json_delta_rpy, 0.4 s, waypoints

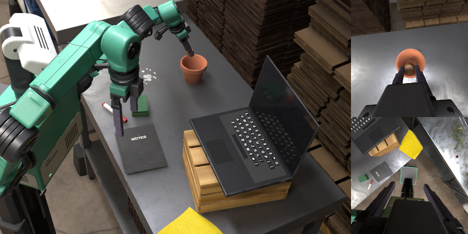R 332 8 486, 0 0 -100, 0 -100 0, 80. L 278 735 155, 29 28 -92, 69 -72 0, 29. Camera 686 -724 1328, -21 67 -72, 95 32 3

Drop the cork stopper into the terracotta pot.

{"right": {"position": {"x": 0.0, "y": -0.5, "z": 0.1}, "rotation": {"roll": 0.1, "pitch": 0.0, "yaw": 0.0}}, "left": {"position": {"x": 1.8, "y": -0.2, "z": -19.7}, "rotation": {"roll": 0.2, "pitch": 0.0, "yaw": 0.1}, "grip": 0.28}}
